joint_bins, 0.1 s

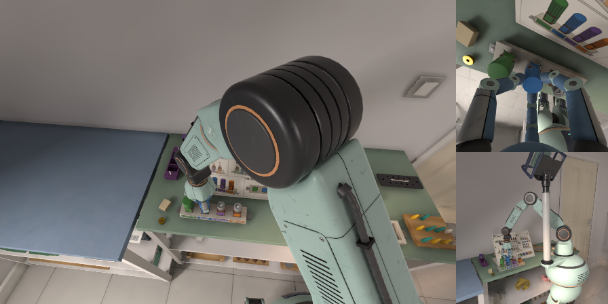R joints -44 37 108 -6 32 145, 334 337 901, -1 -1 -100, -11 -99 1, 29, tips 0 -22 146, 20 11 146, -19 11 146. Torso joints 316. Base. Camera 44 218 1562, 62 7 -78, 11 -99 0

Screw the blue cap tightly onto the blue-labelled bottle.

129 128 127 131 129 158 24 128 128 128 128 128 128 128 128 128 128 128 128 128
